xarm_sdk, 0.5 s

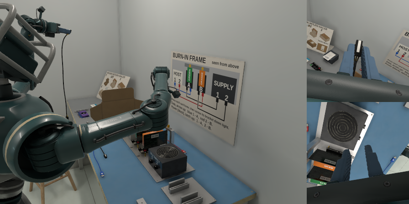R 566 -162 289, -1 -1 -100, -97 -26 1, 26. L 452 433 668, 97 15 -18, 15 -99 0, 14. Base. Camera -122 -772 669, 69 66 -31, 69 -72 0
right.set_servo_cartesian([565.6, -162.5, 288.9, 179.5, -0.4, -75.0])
right.set_gripper_position(201)
left.set_servo_cartesian([452.1, 433.4, 667.7, 179.0, -79.4, 9.5])
left.set_gripper_position(106)
base.move(0.0, 0.0, 0.0)

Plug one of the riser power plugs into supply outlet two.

right.set_servo_cartesian([565.5, -162.6, 288.9, 179.5, -0.4, -75.0])
left.set_servo_cartesian([452.1, 433.4, 667.8, 179.1, -79.4, 9.5])
left.set_gripper_position(4)
base.move(0.2, 0.2, 0.0)
